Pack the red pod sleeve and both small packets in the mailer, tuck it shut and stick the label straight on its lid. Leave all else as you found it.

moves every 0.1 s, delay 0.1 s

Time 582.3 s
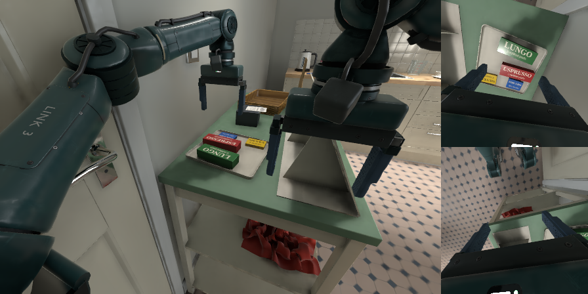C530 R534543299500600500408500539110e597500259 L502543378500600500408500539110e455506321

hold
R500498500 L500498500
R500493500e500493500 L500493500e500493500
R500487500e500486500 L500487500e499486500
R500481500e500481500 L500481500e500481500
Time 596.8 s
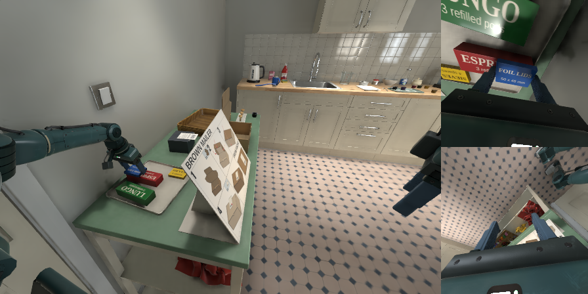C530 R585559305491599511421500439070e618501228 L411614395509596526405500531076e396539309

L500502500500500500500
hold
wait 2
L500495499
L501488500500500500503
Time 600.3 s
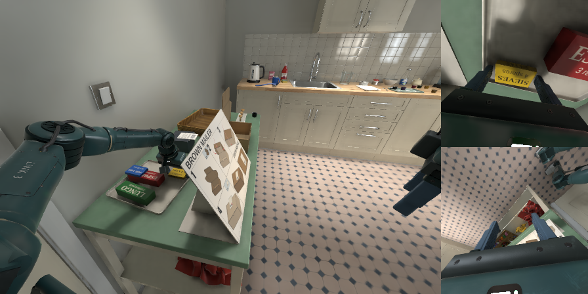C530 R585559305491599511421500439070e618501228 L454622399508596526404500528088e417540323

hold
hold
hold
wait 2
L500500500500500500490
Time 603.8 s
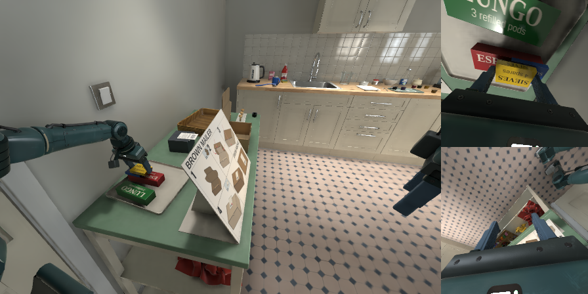C530 R585559305491599511421500439070e618501228 L418611393509596526405500531086e395537308

hold
hold
L500492500
L500485500500501500482
L501481499499506501500
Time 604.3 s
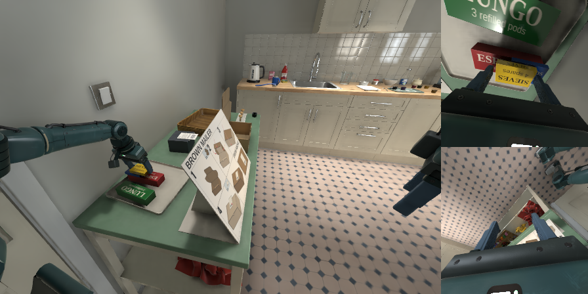C530 R585559305491599511421500439070e618501228 L418608393509596526405500532085e395536308

L502481499498513503500
L505487499498523504500
L506495498497532506500
L506500497496535507500e511498510
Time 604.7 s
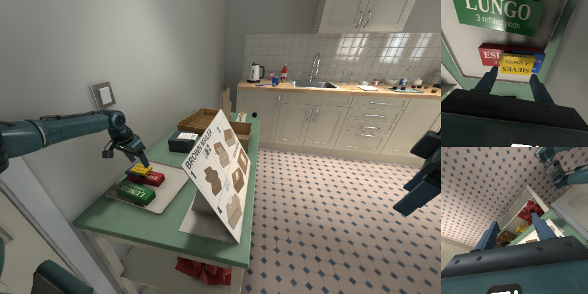C530 R585559305491599511421500439070e618501228 L419602392511597521417497555068e396535309

L507499498496536506500e512497509
L506498498497536506500e511497508
L505499497497536506500e511499509
R500500500 L505499498497536507500e512499509
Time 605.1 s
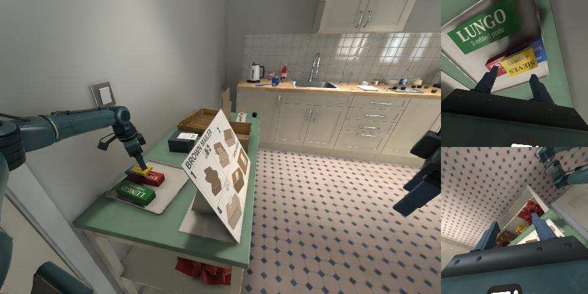C530 R585559305491599511421500439070e618501228 L422602391510599511458494591068e401534313

L505499498497536507500e512499509
L505499498497534506500e512499510
L504499498497531506500
L502500499497524505500
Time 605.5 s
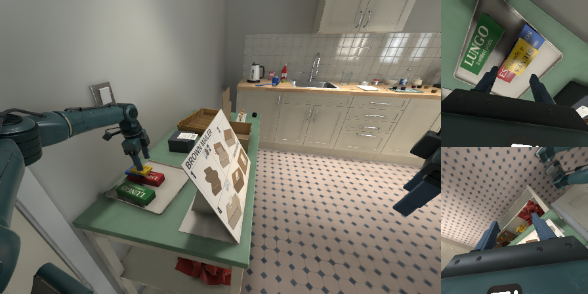C530 R585559305491599511421500439070e618501228 L424601390504600502510497599068e406534317

L502500500498515503500
L501500500500507501500
hold
L499499500500500500500
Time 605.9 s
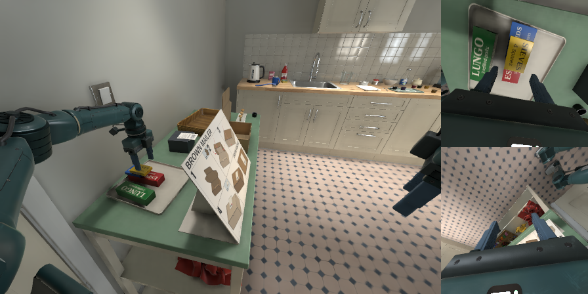C530 R585559305491599511421500439070e618501228 L425601390500600500530500595068e407534318

L500500500
hold
L500505499
L499510499
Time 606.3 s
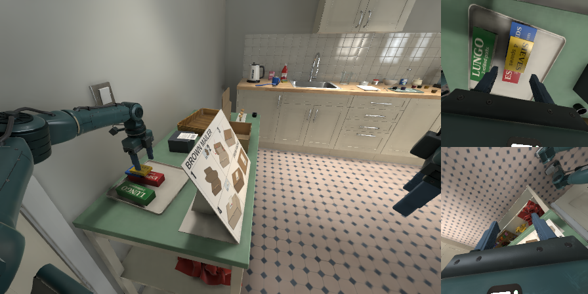C530 R585559305491599511421500439070e618501228 L425601390500600500530500595068e407534318

L499516499
L499521499
L499525499
L500525500
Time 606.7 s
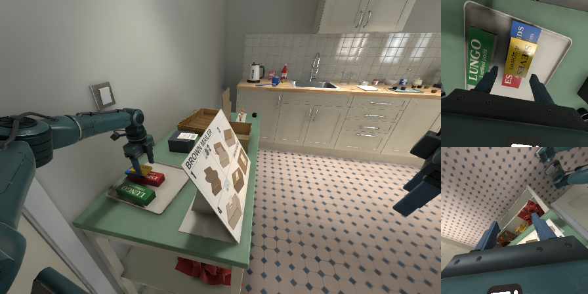C530 R585559305491599511421500439070e618501228 L424609390500600500530500596068e408538318

L500524500
L500521500e505507504
L500516500e504504503
L500509500
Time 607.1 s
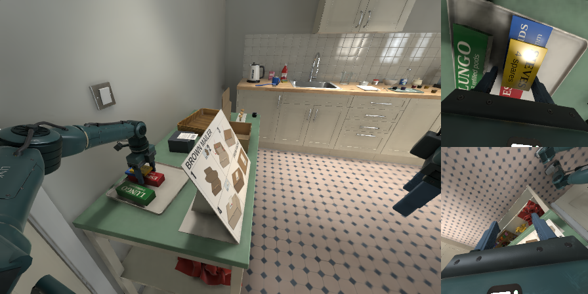C530 R585560305491599511421500439070e618501228 L424620390500600500530500596068e410542319

L499504500
hold
hold
L501500500500500500473
